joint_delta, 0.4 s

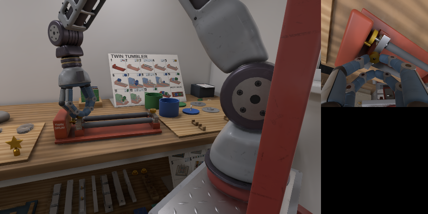R joints -12 31 102 3 58 102, 787 111 82, -19 0 -98, -3 -100 0, 17, tips 18 -16 146, 18 17 146, -18 6 142, -18 -5 142. Torso joints 382. Base. Camera 205 420 290, 60 -75 -28, -78 -63 3

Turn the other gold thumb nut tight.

R517490518568466781485t500511496i500482493m500495498r500505498 B500500500
